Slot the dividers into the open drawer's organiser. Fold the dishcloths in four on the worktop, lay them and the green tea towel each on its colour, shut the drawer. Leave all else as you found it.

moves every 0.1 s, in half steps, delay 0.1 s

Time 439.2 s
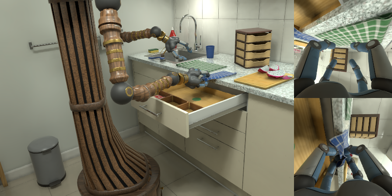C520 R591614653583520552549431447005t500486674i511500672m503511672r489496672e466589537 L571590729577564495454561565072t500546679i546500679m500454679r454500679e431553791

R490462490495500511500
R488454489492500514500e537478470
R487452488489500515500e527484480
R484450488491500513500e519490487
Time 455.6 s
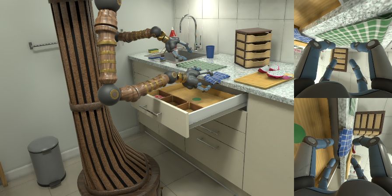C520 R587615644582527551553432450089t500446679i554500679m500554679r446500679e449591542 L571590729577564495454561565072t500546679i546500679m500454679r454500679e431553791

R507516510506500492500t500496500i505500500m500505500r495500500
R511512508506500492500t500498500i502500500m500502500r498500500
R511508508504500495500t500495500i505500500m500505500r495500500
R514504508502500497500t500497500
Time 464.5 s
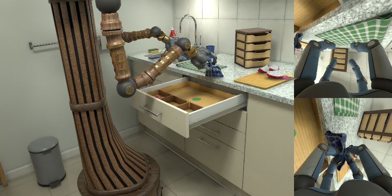C520 R599595653567561542574444463005t500485673i512501672m503510671r490496671e466598588 L571590729577564495454561565072t500546679i546500679m500454679r454500679e431553791

R498474489490508517500
R495476486491514516500
R487478481492520514500
R481482476492522514500
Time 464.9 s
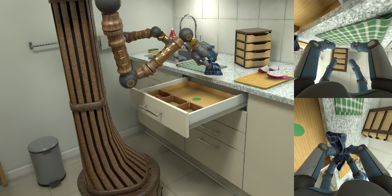C520 R598590651560572535579452463005t500485673i512501672m503510671r490495671e468594612 L571590729577564495454561565072t500546679i546500679m500454679r454500679e431553791

R477484471493524512500
R474484464493524512500
R473488463495524514500
R473490463495524514500
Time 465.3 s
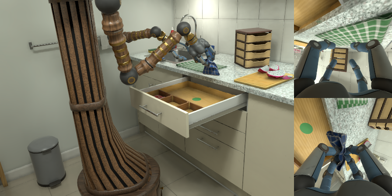C520 R593587645557579522577458453005t500485673i512501672m503510671r490495671e468592619 L571590729577564495454561565072t500546679i546500679m500454679r454500679e431553791

R476494465493524512500
R478496466495524511500e499490529
R479498465498524509500
R482500464500526507500
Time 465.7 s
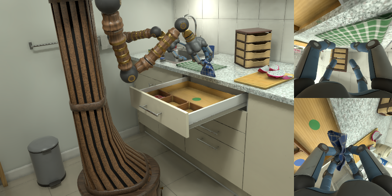C520 R587586637552585509571463439005t500485673i512501672m503510671r490495671e468590624 L571590729577564495454561565072t500546679i546500679m500454679r454500679e431553791

R482504464500526507500
R482504464500526507500
R481506461500526507500
R481506461500526507500
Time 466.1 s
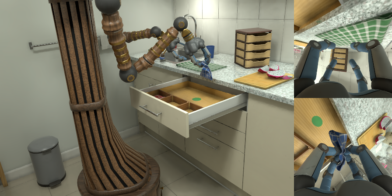C520 R583587629548588500559467426005t500485673i512501672m503510671r490495671e467590625 L571590729577564495454561565072t500546679i546500679m500454679r454500679e431553791

R481508461500524507500
R481508461500524507500
R482510460500526507500
R482510460501526508500e495490526
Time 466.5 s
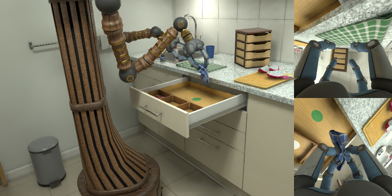C520 R579589622543590492548470417005t500485673i512501672m503510671r490495671e467590625 L571590729577564495454561565072t500546679i546500679m500454679r454500679e431553791

R480510460501524506500e489480542
R480510460501524506500e488478551
R478510459500526507500t500518488e489474552
R476510455501526506500e491472553
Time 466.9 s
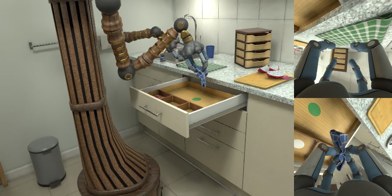C520 R575591613537592486533473409005t500486673i512501672m503510671r490495671e464587632 L571590729577564495454561565072t500546679i546500679m500454679r454500679e431553791

R475512452502526504500e489466559
R472512450502526504500m497474481e490458567
R471512449502526504500i472499480e494450572
R469516448502526504500t500518487e501446573
